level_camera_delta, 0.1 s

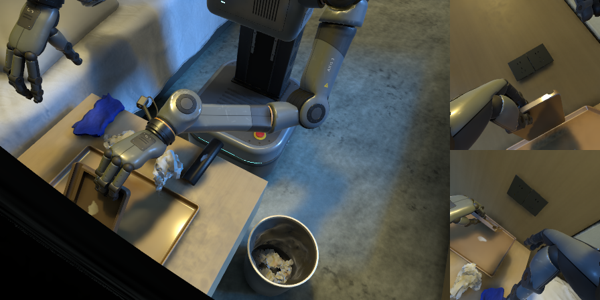R -321 458 474, 0 100 0, -49 0 -87, 96, tips 17 -13 122, 29 106 124, 6 107 125, -18 107 121. L -207 565 285, -50 69 -52, 32 71 63, 1, tips 17 -37 124, 24 -55 125, 6 -54 124, -13 -55 120. Camera 696, 4 83 56, 100 -5 0

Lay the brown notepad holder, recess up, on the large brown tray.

R500500500 L498511500499499502499t504480493i499509497m500504498r500500500
